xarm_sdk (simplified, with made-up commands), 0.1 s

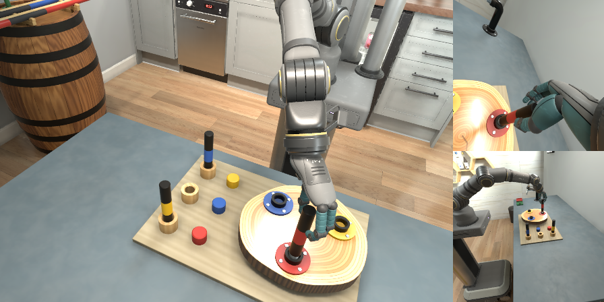R 650 131 174, -1 -2 -100, 79 61 -2, 31, tips 13 17 105, 20 61 105, 5 61 105. Base. Camera 1002 127 577, -71 -30 -64, -43 90 6
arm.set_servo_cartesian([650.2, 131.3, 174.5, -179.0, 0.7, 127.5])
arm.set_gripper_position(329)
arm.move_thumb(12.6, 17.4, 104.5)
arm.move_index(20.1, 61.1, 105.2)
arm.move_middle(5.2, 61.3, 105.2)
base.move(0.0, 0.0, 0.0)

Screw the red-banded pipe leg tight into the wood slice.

arm.set_servo_cartesian([651.7, 127.9, 176.0, -179.8, 0.0, 154.0])
arm.set_gripper_position(206)
arm.move_thumb(12.7, 22.6, 104.5)
arm.move_index(20.1, 56.1, 105.2)
arm.move_middle(5.2, 56.3, 105.2)
